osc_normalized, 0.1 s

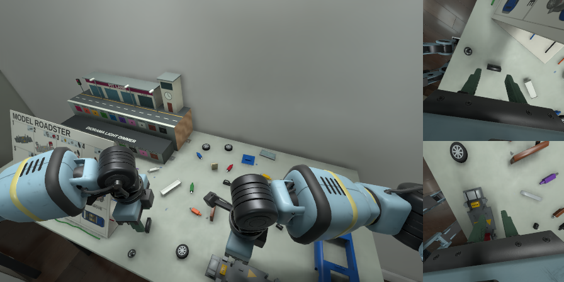R 340 -66 77, 1 1 -100, 93 -37 1, 34. L 416 190 69, 1 0 -100, 100 1 1, 53. Base. Head 0 42. Camera 170 1 574, 74 0 -67, 0 -100 0

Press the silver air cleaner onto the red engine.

[0.122, -0.124, 0.023, -0.007, -0.001, 0.012, 0.38, 0.000, 0.000, 0.000, 0.000, 0.000, 0.000, 0.04, 0.000, 0.000, 0.000, 0.000, 0.000]
